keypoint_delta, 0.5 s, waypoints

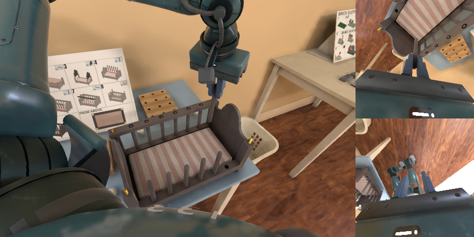R 488 212 34, -19 97 -16, 64 0 -77, 35. L 97 250 347, 14 97 21, -82 -1 58, 11. Base. Head 36 45. Camera 512, 0 71 71, 100 0 0

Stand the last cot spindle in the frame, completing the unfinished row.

R500500500500500500500500500 L548569408510501493492501505 B500500500
